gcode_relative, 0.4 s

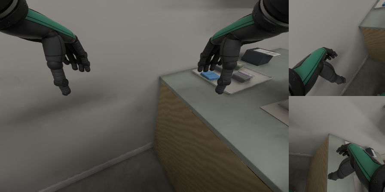R 457 -166 1033, 0 0 -100, 100 -2 0, 83, tips 15 -2 124, 21 96 125, 4 96 125, -13 96 122, -28 97 106. L 445 163 1039, 0 0 -100, -100 0 0, 83, tips 15 2 125, 21 -96 126, 4 -96 125, -13 -96 121, -28 -97 106. Base. Head 0 24. Camera 216 0 1173, 76 0 -65, 0 -100 0

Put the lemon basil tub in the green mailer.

T1 G91 G1 X86.7 Y-36.0 Z-21.1 A0.1 B-0.1 C-2.5 S83.4
T2 G91 G1 X0.0 Y0.0 Z0.0 A0.0 B0.0 C0.0 S82.9
